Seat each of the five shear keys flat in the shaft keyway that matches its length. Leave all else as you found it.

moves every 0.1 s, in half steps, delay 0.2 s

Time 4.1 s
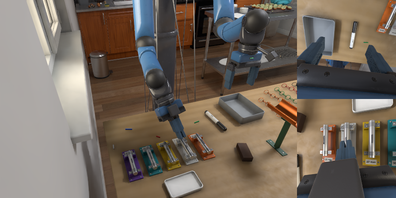C534 R528635378534576445408516465003e497585490 L584603415497600493404495471094e591570495

R504500494500506500500
hold
hold
hold
R500500500
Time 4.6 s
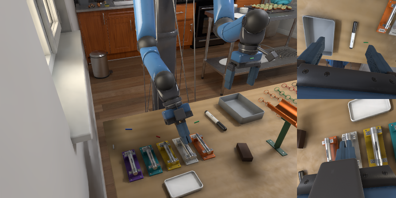C534 R530635375531576442405517473003e498585487 L584603415497600493404495471094e591570495

R502504499
R502512499
R503518501
R501516502
R500512500
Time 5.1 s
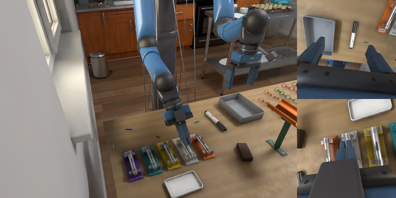C534 R530637375531576442405517472003e498585487 L584603415497600493404495471094e591570495

R500508500
R498504501
R496502502
R495502502500500504500
R497502503502500514500
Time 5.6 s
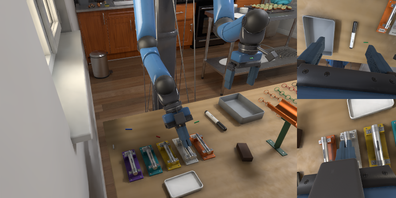C534 R530639375531575442405517472003e498584487 L584603415497600493404495471094e591570495

R501502502503500523500
R503502501502500525500
R503502501502500519500
R500500500501500508500
R500500500
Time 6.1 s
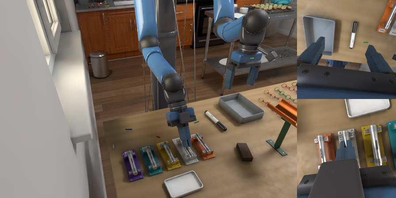C534 R530640375516581443404501473003e501584485 L584603415497600493404495471094e591570495

hold
hold
R500500500500500500512
hold
hold
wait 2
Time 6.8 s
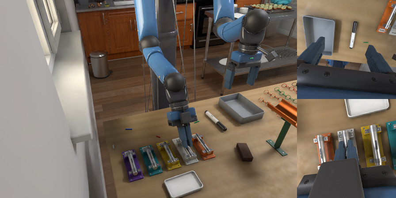C534 R530640375516581444404500473015e501584485 L584603415497600493404495471094e591570495

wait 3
R507486510500484500500
R512474523500466500500
R520474537500452500500
R529480551500440500500
R533490566500430500500
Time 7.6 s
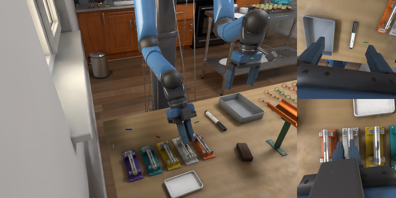C534 R533636380528581449412500452015e499585488 L584603415497600493404495471094e591570495

R538496573500424500500
R541506578502420499500
R540512581502418499500
R537516580502418499500
R535518576502420499500
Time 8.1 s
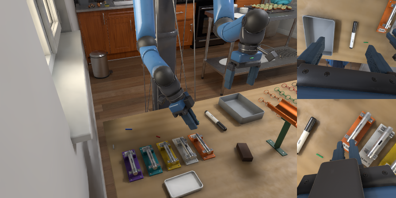C534 R543636400555581480466500406015e498585490 L584603415497600493404495471094e591570495

R531520571502426499500
R525520563500436500500
R521518552500448500500
R515514539502460499500
R507508521502476499500
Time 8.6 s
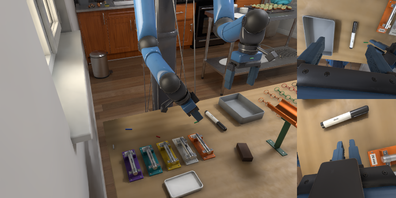C534 R551641417557581514525500403015e500584486 L584603415497600493404495471094e591570495

hold
hold
hold
R500512500
R500526500
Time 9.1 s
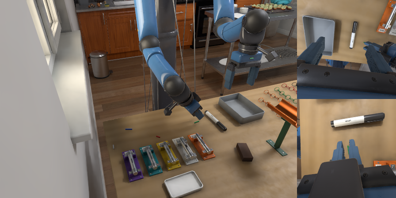C534 R552642420554581523539500408015e501583484 L584603415497600493404495471094e591570495

R499526498
R499520498
hold
R499502503
R499500503498500501485
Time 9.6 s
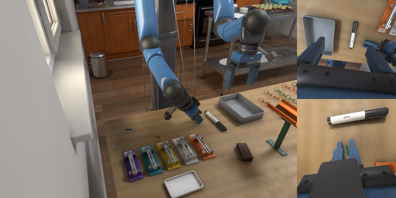C534 R552648420554581523539500408015e501583482 L584603415497600493404495471094e591570495

hold
hold
hold
hold
hold
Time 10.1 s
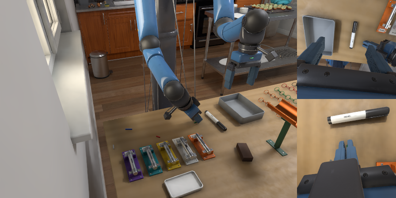C534 R552648420554581523539500408003e501583483 L584603415497600493404495471094e591570495

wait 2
R500488491503516501500
R500474480504534500500
R498468470504550500500
R498466460505560498500
R496466445507568497500
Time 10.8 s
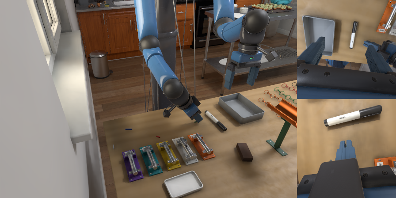C534 R552645418556581517527501404003e500584485 L584603415497600493404495471094e591570495

R494468435507574497500
R493472429507580495500
R490478428507582495500
R488484427505582496500
R487488429504578494500
